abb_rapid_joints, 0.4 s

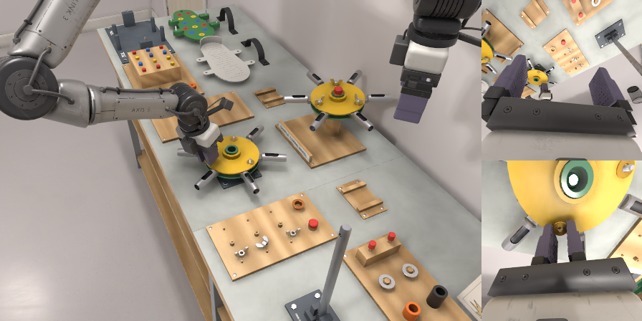R joints 13 61 -81 127 18 -55 -19, 185 -223 69, 10 22 -97, 98 13 13, 17. L joints 73 -10 -65 57 60 -103 80, 579 -120 375, 0 0 -100, 36 -93 0, 94. Torso joints 506. Base. Camera 755 -727 756, -49 54 -68, 74 68 0
T_ROB_R: MoveAbsJ [12.9,60.7,-81.3,127.1,18.5,-55.5,-19.2], vmax, fine, tool0;
T_ROB_R: g_MoveTo 17.4;
T_ROB_L: MoveAbsJ [73.2,-9.7,-65.0,56.9,60.4,-102.6,80.3], vmax, fine, tool0;
T_ROB_L: g_MoveTo 93.9;
Set_torso [505.5];
Set_base [0.0,0.0,0.0];

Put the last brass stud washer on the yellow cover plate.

T_ROB_R: MoveAbsJ [12.6,60.6,-81.3,126.5,18.2,-55.0,-19.1], vmax, fine, tool0;
T_ROB_R: g_MoveTo 0.4;
Set_base [0.1,0.0,0.0];
